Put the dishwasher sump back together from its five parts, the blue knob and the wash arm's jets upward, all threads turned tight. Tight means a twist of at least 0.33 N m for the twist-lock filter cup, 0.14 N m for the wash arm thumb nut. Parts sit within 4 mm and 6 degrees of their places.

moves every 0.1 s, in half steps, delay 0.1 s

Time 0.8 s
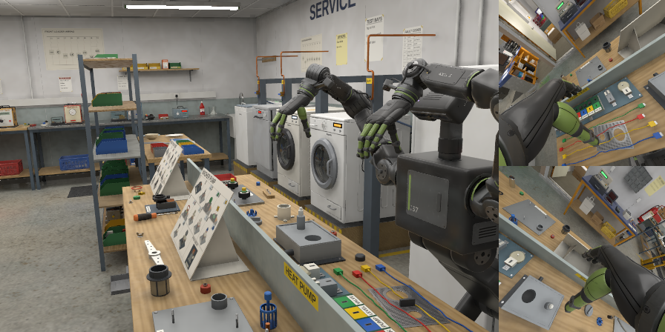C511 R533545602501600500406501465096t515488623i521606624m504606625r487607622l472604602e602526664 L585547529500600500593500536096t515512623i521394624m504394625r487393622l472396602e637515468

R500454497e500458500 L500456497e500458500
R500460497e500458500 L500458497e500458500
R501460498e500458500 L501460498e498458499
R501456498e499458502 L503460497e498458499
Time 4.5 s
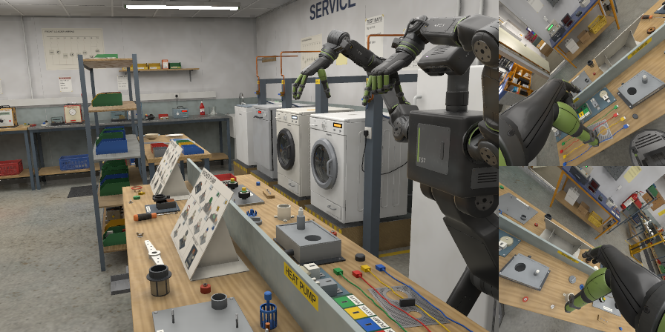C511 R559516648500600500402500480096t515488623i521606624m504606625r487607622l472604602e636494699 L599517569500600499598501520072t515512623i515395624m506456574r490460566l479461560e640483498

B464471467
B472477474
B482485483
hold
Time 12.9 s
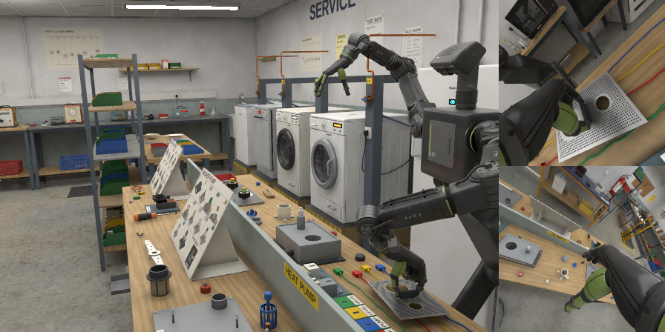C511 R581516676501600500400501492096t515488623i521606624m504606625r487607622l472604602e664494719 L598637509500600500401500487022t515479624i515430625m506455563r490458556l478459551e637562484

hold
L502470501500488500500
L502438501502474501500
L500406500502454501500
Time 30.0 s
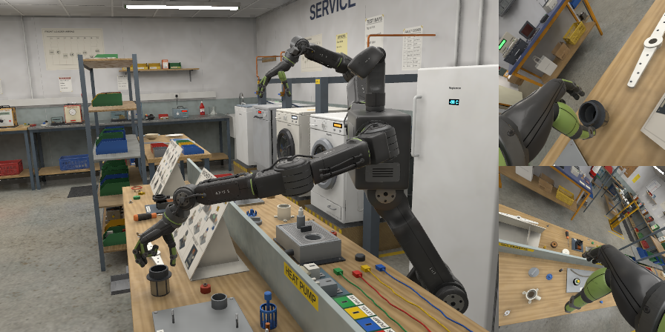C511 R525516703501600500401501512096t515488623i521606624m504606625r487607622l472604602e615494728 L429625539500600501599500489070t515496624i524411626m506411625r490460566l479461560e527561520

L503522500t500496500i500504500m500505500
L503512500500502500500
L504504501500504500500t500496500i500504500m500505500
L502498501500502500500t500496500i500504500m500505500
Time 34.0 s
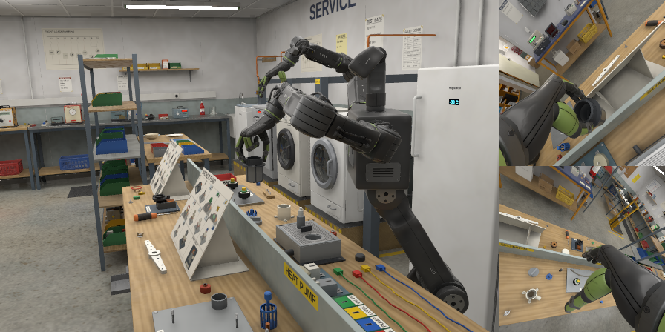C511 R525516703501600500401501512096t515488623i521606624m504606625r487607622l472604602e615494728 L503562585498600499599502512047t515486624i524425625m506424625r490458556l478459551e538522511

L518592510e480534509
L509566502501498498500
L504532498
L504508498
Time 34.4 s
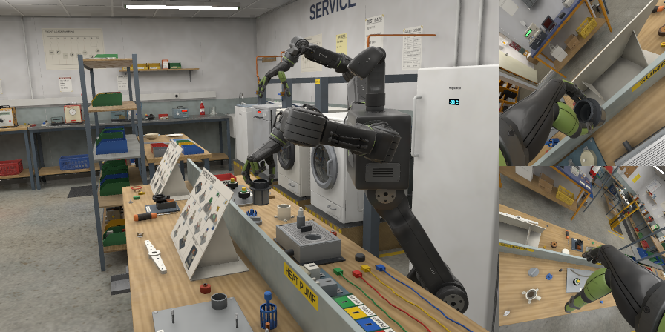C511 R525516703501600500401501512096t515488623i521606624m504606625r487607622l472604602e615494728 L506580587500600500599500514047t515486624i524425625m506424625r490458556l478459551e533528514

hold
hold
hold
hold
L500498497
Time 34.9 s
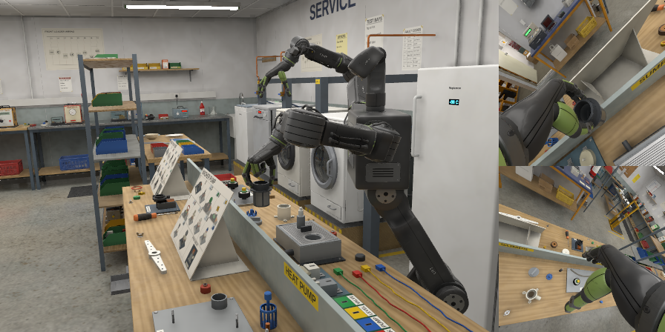C511 R525516703501600500401501512096t515488623i521606624m504606625r487607622l472604602e615494728 L506580587500600500599500514047t515486624i524425625m506424625r490458556l478459551e533529514

hold
L501498496
hold
hold
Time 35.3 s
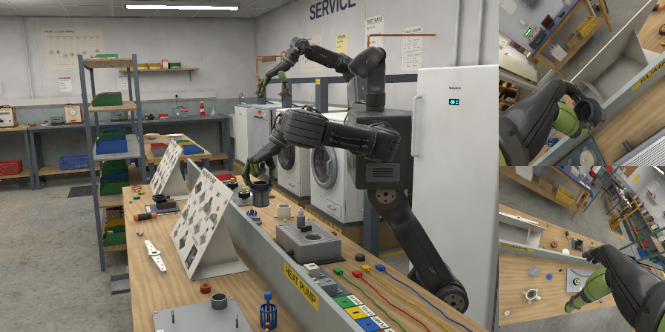C511 R525516703501600500401501512096t515488623i521606624m504606625r487607622l472604602e615494728 L506580587500600500599500515047t515486624i524425625m506424625r490458556l478459551e533529513

hold
B497498500
B489493500
B477485500
B466477500
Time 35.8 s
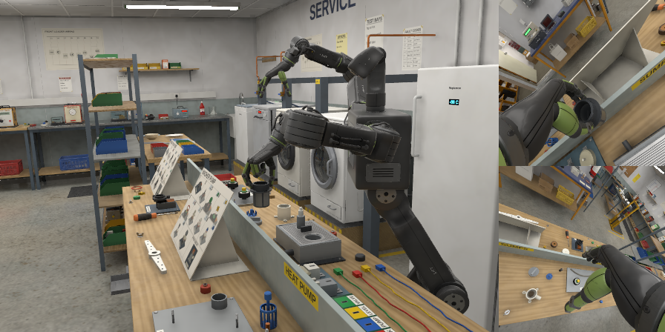C511 R526516703501600500401501512096t515488623i521606624m504606625r487607622l472604602e617494728 L506581587500600500599500514047t515486624i524425625m506424625r490458556l478459551e535529514

B457471500
B451467500
B449466500
B451467500
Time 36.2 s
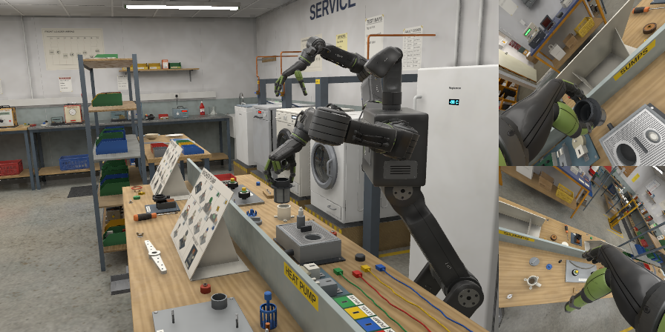C511 R546515713500600500401500512096t515488623i521606624m504606625r487607622l472604602e636495738 L527580597500600500599500514047t515486624i524425625m506424625r490458556l478459551e554529524

B455470500
B463475500
B473482500
B484489500
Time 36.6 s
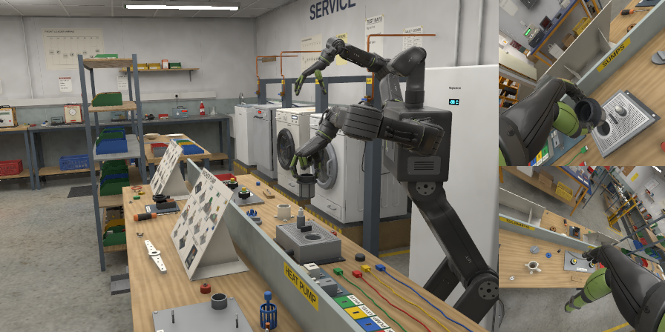C511 R567515725500600500401500512096t515488623i521606624m504606625r487607622l472604602e656494749 L548580609500600500599500514047t515486624i524425625m506424625r490458556l478459551e575529534

hold
Lt503477496i498511498r500499500
hold
hold
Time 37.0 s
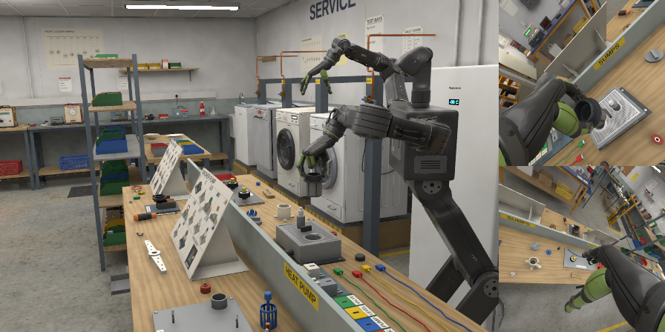C511 R571516726500600500401500512096t515488623i521606624m504606625r487607622l472604602e660494751 L552580610500600500599500514047t515486624i524425625m506424625r490458556l478459551e579530536

hold
hold
hold
hold
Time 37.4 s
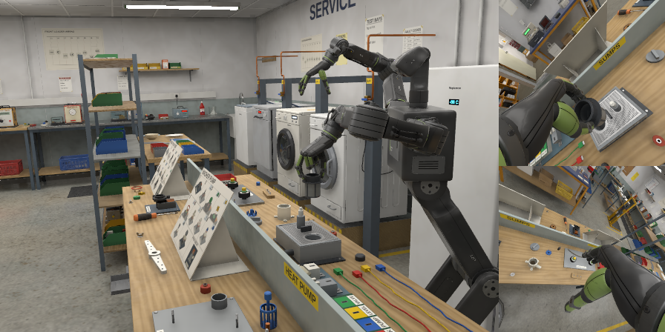C511 R571516726501600500401501512096t515488623i521606624m504606625r487607622l472604602e661494751 L551580610500600500599500514047t516486624i523425625m506424625r490457556l478459551e579529536

hold
hold
L502514488t500477496
L501534477
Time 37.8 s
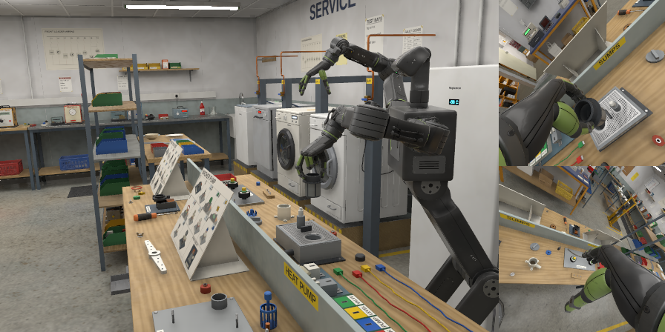C511 R570516726501600500401501512096t515488623i521606624m504606625r487607622l472604602e661494751 L551580610500600500599500514047t516486624i523425625m506424625r490457556l478459551e579529536

L498556467
L496572458501500498500
L494578454
L495574456
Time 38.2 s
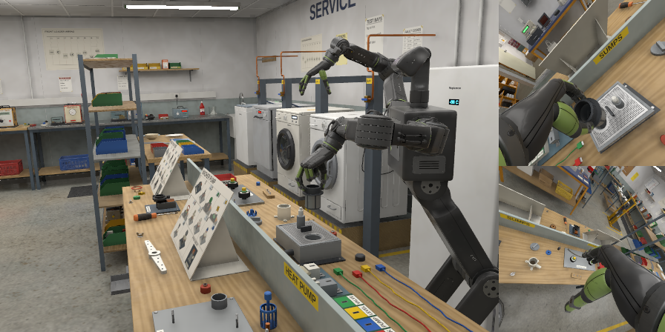C511 R571516726501600500401501512096t515488623i521606624m504606625r487607622l472604602e661494751 L550592604501600500599499514047t515486624i523425625m506424625r490457556l478459551e582537531

L497556466e522522477
L499538476500500500500e517510483
L500516487e509506492
L503504497e503506497
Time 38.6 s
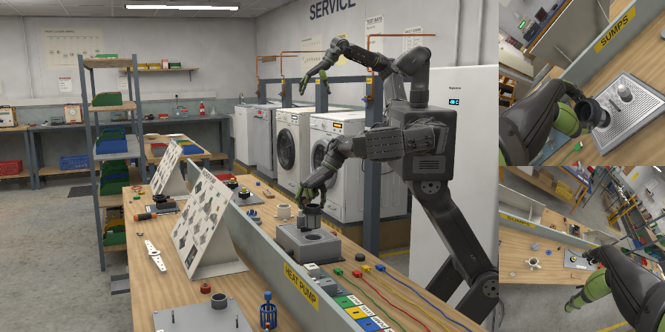C511 R571516726501600500401501512096t515488623i521606624m504606625r487607622l472604602e661494751 L549605597501600501599499514047t515486624i523425625m506424625r490457556l478459551e587543525

L502498501
hold
hold
hold
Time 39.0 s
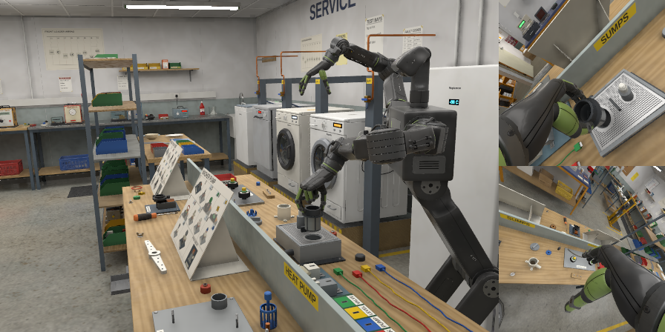C511 R571516726501600500401501512096t515488623i521606624m504606625r487607622l472604602e661494751 L548606597501600501599499514047t515486624i523425625m506424625r490457556l478459551e587544525

L503496500
hold
hold
L503498500
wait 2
L503512500
L504526501498500499500
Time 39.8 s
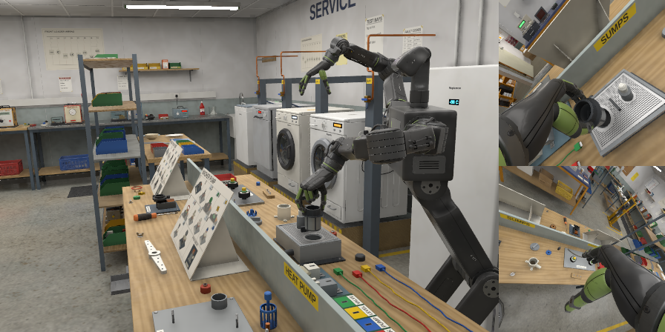C511 R571516726501600500401501512096t515488623i521606624m504606625r487607622l472604602e661494751 L549606597501600501599499514047t515486624i523425625m506424625r490457556l478459551e587544525

L503530503
L503524503
L503518500
L503512500t500477496m501512497
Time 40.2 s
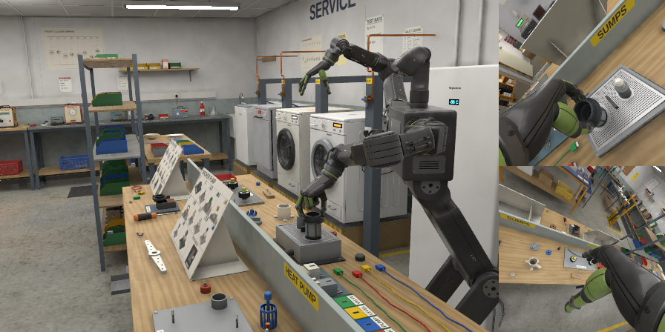C511 R570516726501600500401501512096t515488623i521606624m504606625r487607622l472604602e661494751 L549612597502600500599498515047t515486624i523425625m506424625r490457556l478459551e586546526

L501504498
L498500499
L497498497
L497498497
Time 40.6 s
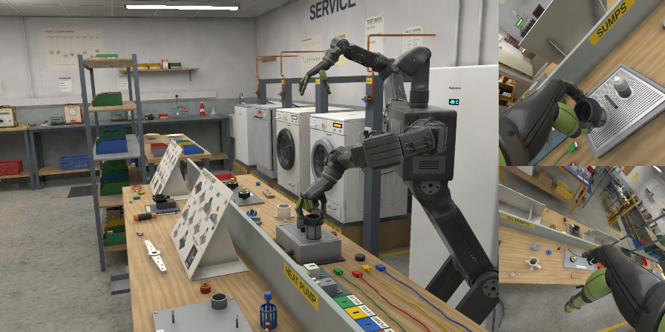C511 R571516726501600500401501512096t515488623i521606624m504606625r487607622l472604602e661494751 L549613597502600500599498515047t514486624i523425625m507424626r490457556l478459551e586547526

hold
hold
hold
L504496501
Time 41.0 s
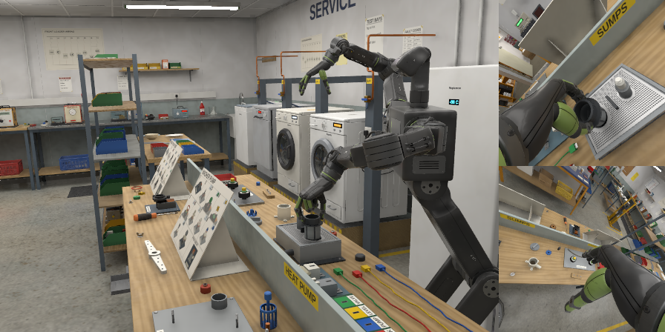C511 R571516726501600500401501512096t515488623i521606624m504606625r487607622l472604602e661494751 L548613597502600500599498515047t514486624i523425625m507424626r490457556l478459551e586547526

L505498504
L503506503
L503512500500502500500t503477496i499511498m499512496
L503510500
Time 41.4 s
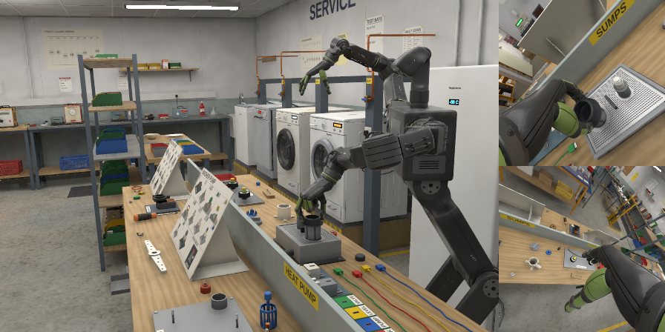C511 R571516726501600500401501512096t515488623i521606624m504606625r487607622l472604602e661494751 L548614597502600500599498514047t514486624i523425625m507424626r490457556l478459551e585548526

hold
hold
hold
L501512498
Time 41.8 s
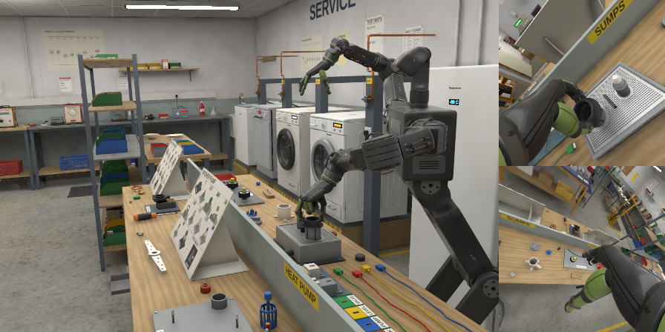C511 R571516726501600500401501512096t515488623i521606624m504606625r487607622l472604602e661494751 L549615597502600500599498514047t515486624i523425625m506424625r490457556l478459551e585549526

L501528498
L504538498e495516506
L504538498e494514508
L503530500e494510508
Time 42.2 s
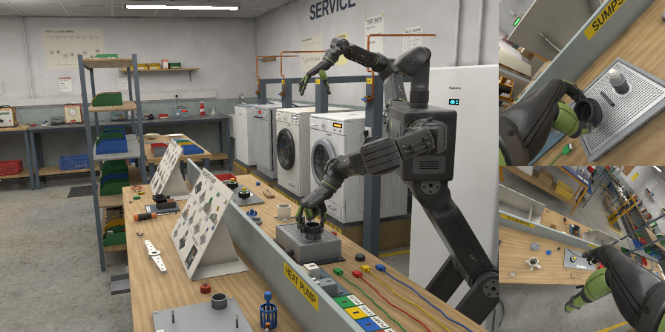C511 R571516726501600500401501512096t515488623i521606624m504606625r487607622l472604602e661494751 L549622597502600500599498514047t515486624i523425625m506424625r490457556l478459551e585551527

L503520500e496508505
L501510498e499504502
Le500502500
hold
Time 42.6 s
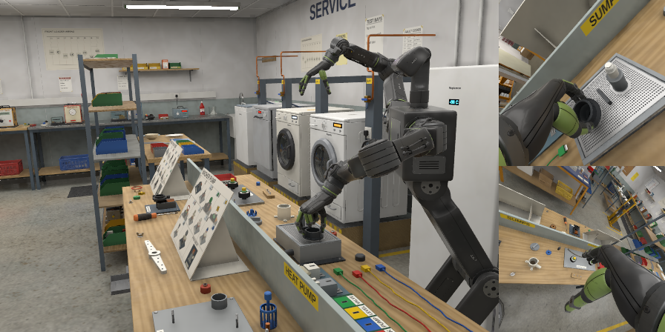C511 R571516726501600500401501512096t515488623i521606624m504606625r487607622l472604602e661494751 L549625597501600500599499514046t515486624i524426625m506424625r490457556l478459551e584553528

hold
L504502498501542498500
L504502498501582498500
L507502498503596500500
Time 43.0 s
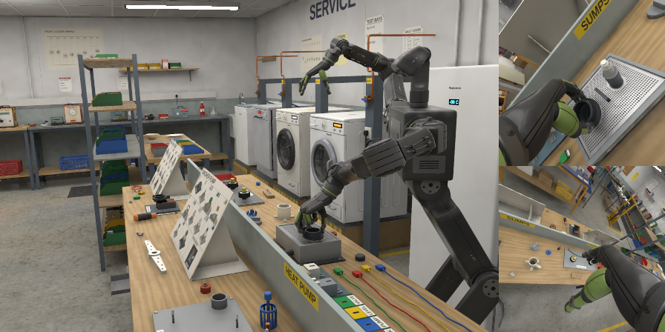C511 R570516726501600500401501512096t515488623i521606624m504606625r487607622l472604602e661494751 L549625598502600500600498494046t516486624i524426625m506425625r490457556l478459551e586552525

L508504496503594500500e547476466
Re502500501 L505502497503580500500e525466482
L503502497503564500500t499477496
L503502497503556500500
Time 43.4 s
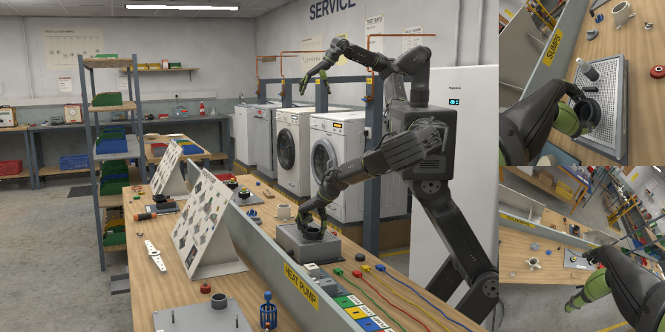C511 R571516726501600500401501512096t515488623i521606624m504606625r487607622l472604602e661494751 L549626598502600500577498436046t517486624i524425625m506424625r490457556l478459551e596546518

L503502497502554501500
L501502496502550501500
L499502494500546500500e492498506
L499502494500544500500
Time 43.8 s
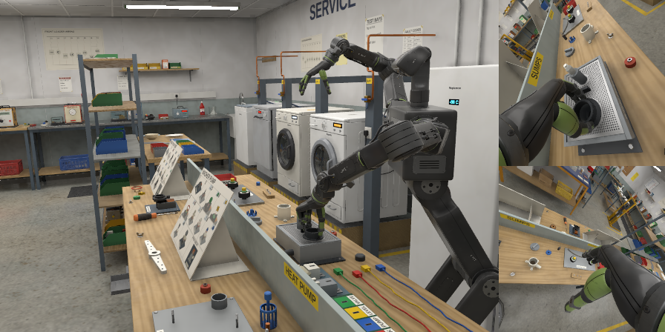C511 R571516726501600500401501512096t515488623i521606624m504606625r487607622l472604602e661494751 L550626597502600500548499412046t516486624i524425625m506424625r490457556l478459551e594540519

L499502494502544501500t497477496m500511498e500536497
L498504493502552501500e497546497
Re500500500 L498504493500570500500e485554508
L497504495501586498500
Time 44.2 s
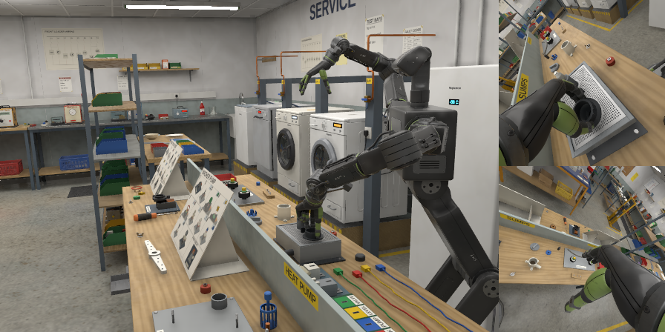C511 R571516726500600500401500512096t515488623i521606624m504606625r487607622l472604602e661494751 L550626597502600500513500401046t517485624i524425625m506424625r490457556l478459551e594546519

L497504495503596500500
L497504495503602500500
L495502496503604500500e432508566
L494502498503604500500
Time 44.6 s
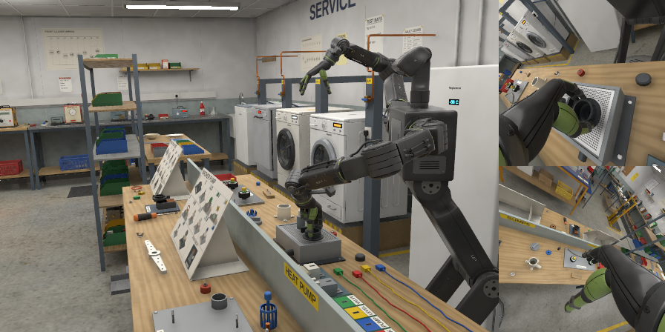C511 R571516726500600500401500512096t515488623i521606624m504606625r487607622l472604602e661494751 L550626597502600500446501416046t516485624i524424625m506423625r490457556l478459551e585554527

L494502498503604500500t497479496m501513497
L494502498501598498500e448504572
L494500501500562500500
hold
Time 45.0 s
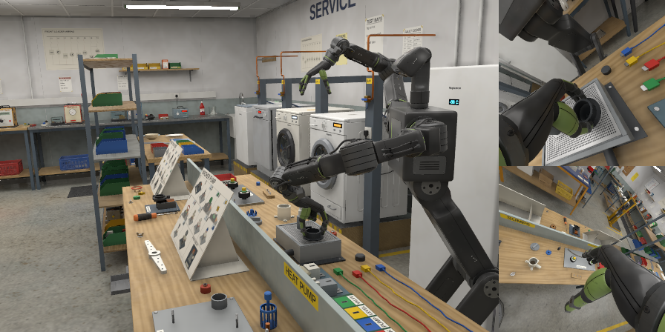C511 R571516726501600500401501512096t515488623i521606624m504606625r487607622l472604602e660494751 L550626596502600500404502472046t515484624i524424625m506423626r490457556l478459551e573554541

L497500500
hold
L497500500502504501500
L499500502500512500500t499482496
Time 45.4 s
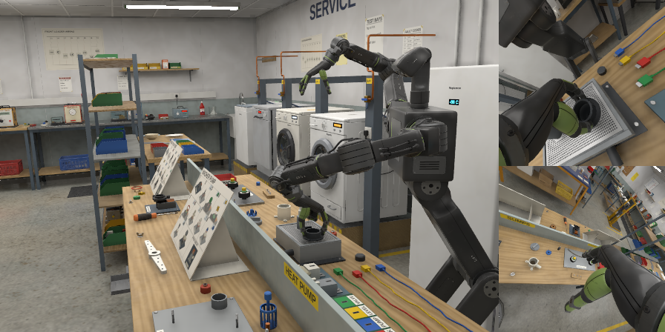C511 R571516726501600500401501512096t515488623i521606624m504606625r487607622l472604602e660494751 L550626596502600500403502475046t514484624i524424625m507422626r490457556l478459551e572554543

L500500503500522500500t499483497i499511498
L502500501503526500500
L503500503503528500500m500513497
L503500503500528500500i498509499
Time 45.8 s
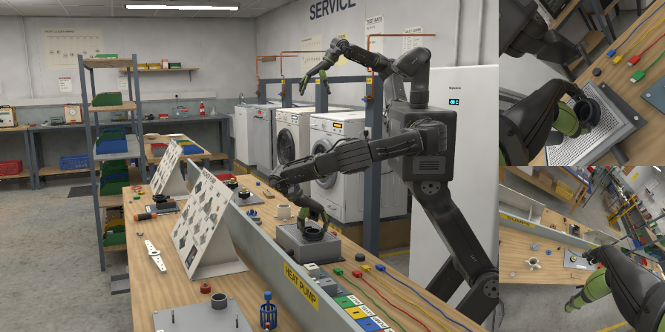C511 R571516726501600500401501512096t515488623i521606624m504606625r487607622l472604602e661494751 L550626596502600501400502490046t514485624i525425625m507423626r490457556l478459551e571554545

L503500503500528500500
L503500503501528498500
L503500503501526498500m500511497e490496518
L503500500500518500500
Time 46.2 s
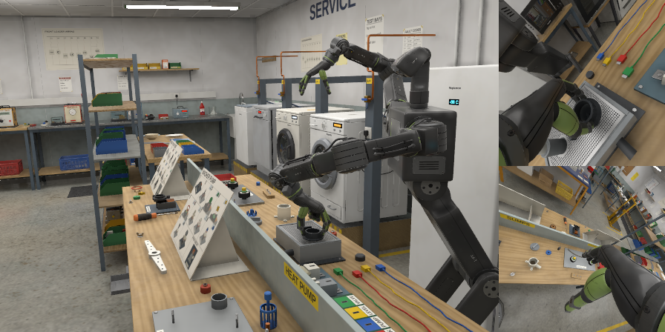C511 R571516726501600500401501512096t515488623i521606624m504606625r487607622l472604602e661494751 L550626596502600500400502510046t517486624i524425626m507424626r490457556l478459551e569554548

hold
hold
L503500503501510498500t498478496i499511498m500513496
L503500503501520498500t500464490i498518496m499519494l500500501
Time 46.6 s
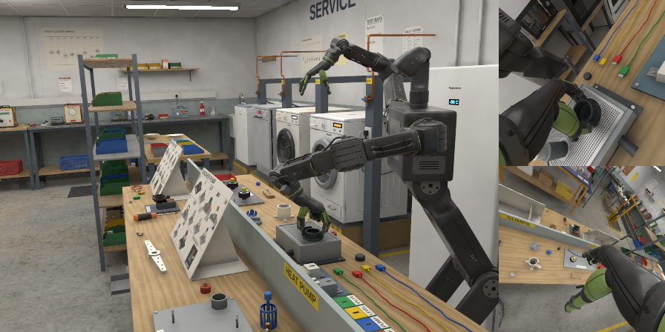C511 R571516726501600500401501512096t515488623i521606624m504606625r487607622l472604602e661494751 L550626596501600500401501515046t516486624i524425626m506424626r490457556l478459551e569553549

L503500503501524498500t501456485i497522494m499523491
R503498500 L504500501501524498500t499455485i497522494
L504500501500526500500t497455484i497524493m500524491
L503500500500526500500t495455484l500500499
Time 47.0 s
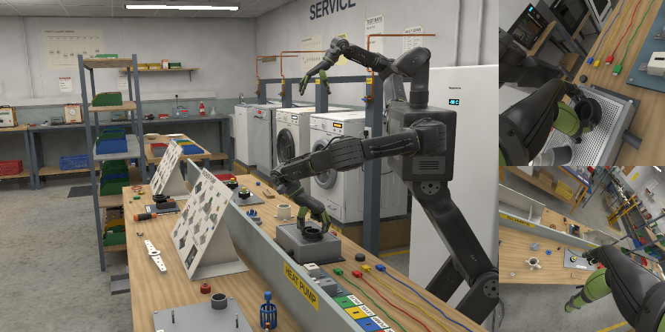C511 R571516726501600500401501512096t515488623i521606624m504606625r487607622l472604602e661494751 L550626596501600500405501530044t521484624i523425626m505425625r490457556l478458552e568553551

L503500500501526498500
L503500500501524498500t491455483e493492515
L501500498501518498500
Lt487455483
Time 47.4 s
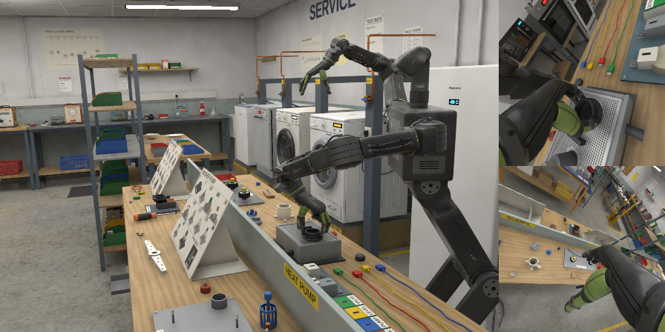C511 R571516726501600500401501512096t515488623i521606624m504606625r487607622l472604602e661494751 L550626596501600500410501544043t525484624i522425625m503427625r490457556l478459551e567553553

Lt485455483
hold
Lt490463489i500519496m502518494
L503500500500502500500t494488498i500506499m501506498
L503500500500498500500t500501500i500499500m500499500
L503500497500496500500t500503500i499497500m500497500
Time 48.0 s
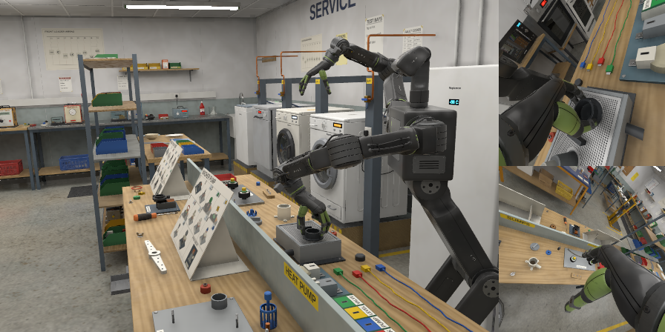C511 R571516726501600500401501512096t515488623i521606624m504606625r487607622l472604602e661494751 L550626596501600500410501544044t525484624i523425626m503426625r490457556l478459551e567552553

L503500497498494499500t500505500i499495500m500495500
L501498498500494500500t494511500i500487500m501487500r500502503l501501504
L503498500500496500500t491509500i501491500m502489500r500501503l500501503
Lt491504500i501495500m503493500r500502507l501502506
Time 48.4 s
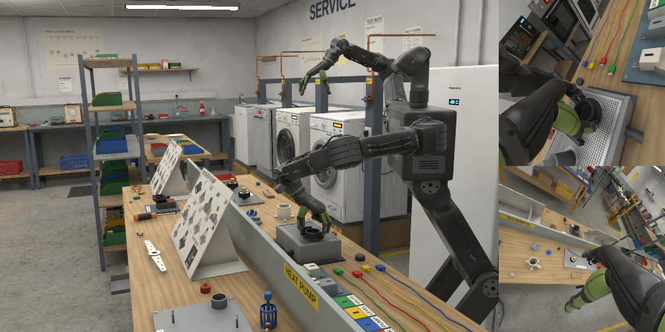C511 R571516726501600500401501512096t515488623i521606624m504606625r487607622l472604602e661494751 L550626596501600500408501540056t525490624i522418626m503420625r490457557l478459551e567553553

Lt495499500i501501500m502499500r500500504l500501503
Lt497498500r500500504l500500503
Lm501501500r500500502l500500502
L501494498t499492500i500504500m501506500r500501503l501500503
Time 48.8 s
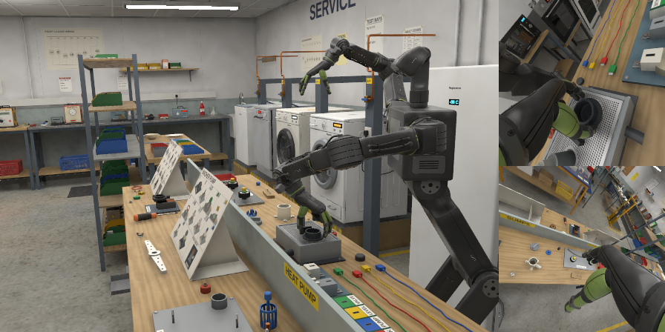C511 R571516726501600500401501512096t515488623i521606624m504606625r487607622l472604602e661494751 L550626596502600500408501539065t516494624i523414626m506413625r490459563l478460557e567553553

L501470498t499487500i500511500m501512500
L501444498500494500500t500487500m500512500
L500424500500468500500t500501500i500511500m500511500
L501418498500442500500t500496499i500502499m500503499e519466464
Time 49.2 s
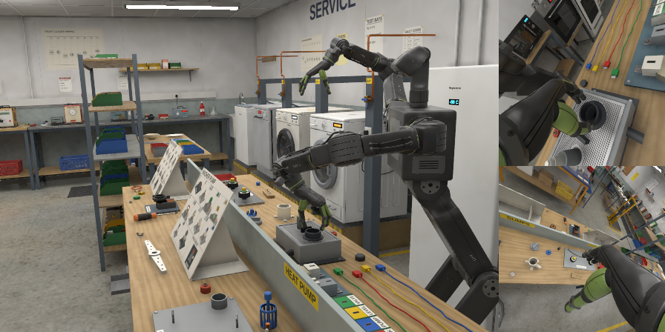C511 R571516726501600500401501512096t515488623i521606624m504606625r487607622l472604602e661494751 L550619596502600500406502535043t515482624i523424626m506425625r490460566l479461559e567550551

L499416494502428501500t501481496i500509498m500508497r500500498l500500498e526466454
Re498502499 L497422487502424501500t500496500i500503500m500502500r500500501l500501500e532468449
L492438472501422498500t500498501e539478444
L486456457501422498500t500496500i500503500m500502500r500500501e543492442
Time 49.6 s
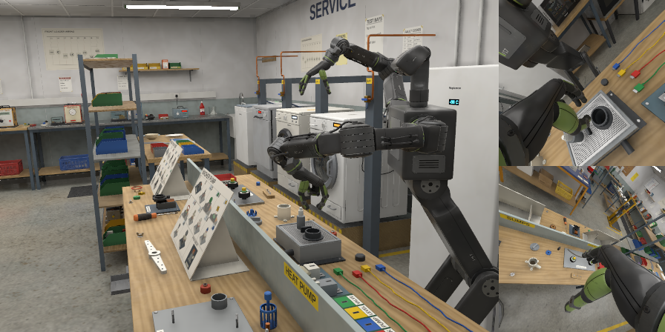C511 R571516726501600500401501512096t515488623i521606624m504606625r487607622l472604602e661494751 L549602595501600501402501483028t515474623i523430625m506431624r490460565l479461559e573543542

L479470441500422500500t502478494i499510497m499510497r500500497l500499498e551494438
L475488427500422500500t500501500i500499500m500499500r499500500l500499500e557502438
L470496420500422500500m500496502r500500501e557504444
L470500418498422499500r500500502
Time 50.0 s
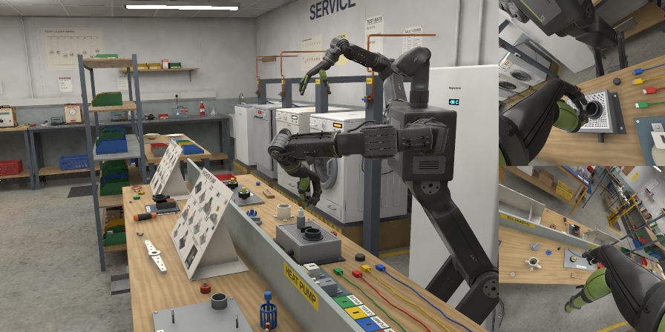C511 R571515726501600500401501512096t515488623i521606624m504606625r487607622l472604602e661494751 L544597581501600502428502431017t516466622i523434624m506434624r490460565l479461558e584541528

L471500416498424499500
L470498418499424502500
L471500419499424502500
L472500417499422502500
